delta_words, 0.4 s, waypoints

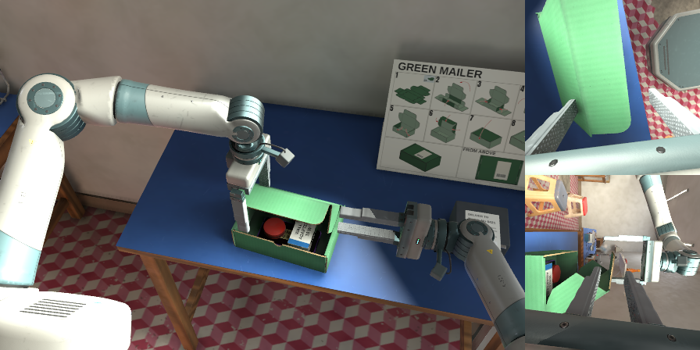R 120 883 608, -98 -2 22, 4 -100 9, 40. L -72 896 673, 0 100 0, -35 0 -94, 120. Base. Camera 1080, -5 76 64, 100 6 0

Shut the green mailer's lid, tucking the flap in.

R right 7 up 1 near 2 tipaway 0 L right 0 tipaway 0 close 1 B500500500
